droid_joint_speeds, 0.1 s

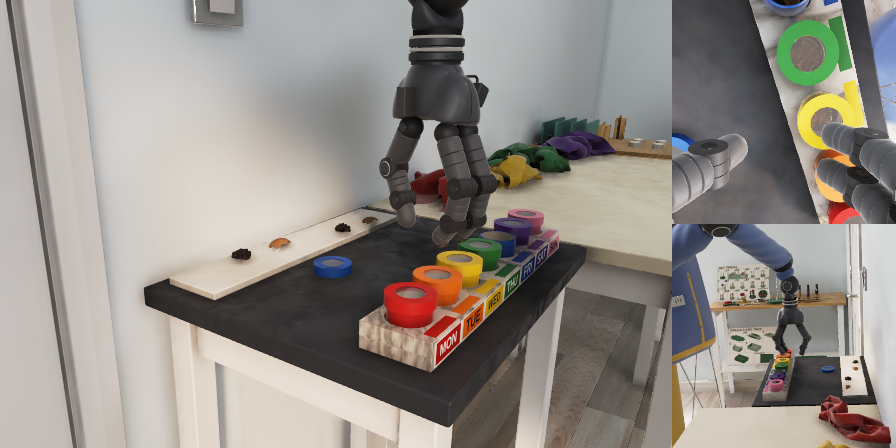R joints 116 10 -112 116 -63 16 13, 593 96 97, -1 0 -100, -100 -2 1, 55, tips 0 -40 177, 15 38 178, -15 37 178. Torso joints 569. Camera 122 525 274, 81 -51 -28, -53 -85 1

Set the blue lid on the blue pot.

[-0.05, -0.17, -0.10, -0.57, -0.01, 0.20, -0.16, 0.62, 0.000, 0.000, 0.000, 0.000, 0.000, 0.000, 0.000, 0.000, 0.000, -0.002]
